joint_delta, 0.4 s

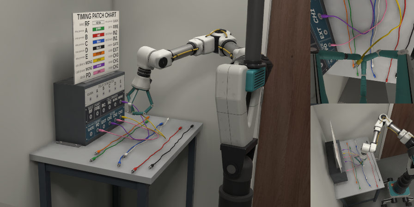R joints 109 50 -109 123 88 -69 -84, 553 -147 124, 18 12 -98, -91 39 -12, 5, tips 0 -10 165, 4 6 165, -5 8 166. Torso joints 368. Base. Camera -414 1269 656, 50 -83 -26, -85 -52 2

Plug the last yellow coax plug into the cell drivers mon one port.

R488554478412408528636503t500515492i485487486m516485486 B500500500
